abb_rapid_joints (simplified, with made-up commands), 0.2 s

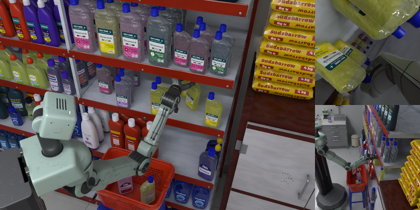R joints -23 49 89 19 -51 -101, 849 359 1283, 100 1 -4, -1 100 0, 25, tips 23 35 148, 28 80 150, 5 78 149, -16 75 146. Torso joints 609. Base. Camera -6 -753 2247, 38 67 -64, 87 -50 0
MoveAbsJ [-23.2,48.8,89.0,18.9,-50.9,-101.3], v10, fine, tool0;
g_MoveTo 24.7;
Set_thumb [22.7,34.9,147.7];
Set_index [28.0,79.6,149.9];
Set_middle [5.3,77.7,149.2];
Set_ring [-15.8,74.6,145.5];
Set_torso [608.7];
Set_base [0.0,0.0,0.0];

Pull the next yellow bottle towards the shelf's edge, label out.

MoveAbsJ [-20.5,48.5,89.9,27.6,-53.4,-106.6], v200, fine, tool0;
g_MoveTo 9.8;
Set_thumb [22.2,67.9,134.7];
Set_index [27.0,57.3,142.0];
Set_middle [6.0,66.9,145.0];
Set_ring [-15.8,74.9,145.5];
Set_base [0.2,0.0,0.0];
